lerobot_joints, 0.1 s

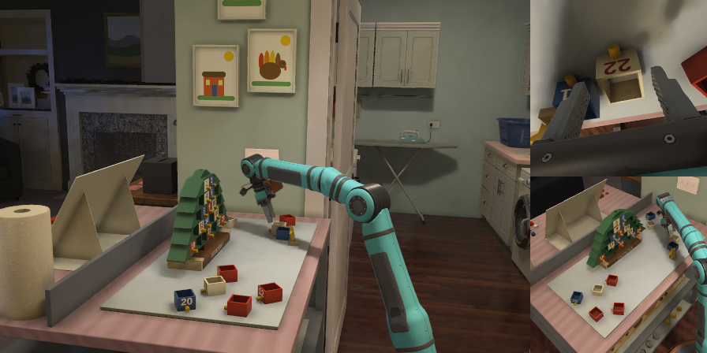R joints 26 19 70 -12 107 143, 695 -356 74, -34 -6 -94, 16 -99 0, 65. Base. Camera 71 1576 638, 31 -93 -19, -95 -32 2
{"j1.pos": 25.8, "j2.pos": 19.0, "j3.pos": 70.2, "j4.pos": -11.9, "j5.pos": 106.7, "j6.pos": 143.0, "grip.pos": 59, "forward.pos": 0.0, "left.pos": 0.0, "turn_left.pos": 0.0}

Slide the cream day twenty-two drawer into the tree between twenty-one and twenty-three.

{"j1.pos": 25.9, "j2.pos": 18.7, "j3.pos": 71.1, "j4.pos": -11.9, "j5.pos": 106.0, "j6.pos": 143.1, "grip.pos": 59, "forward.pos": 0.0, "left.pos": 0.0, "turn_left.pos": 0.0}
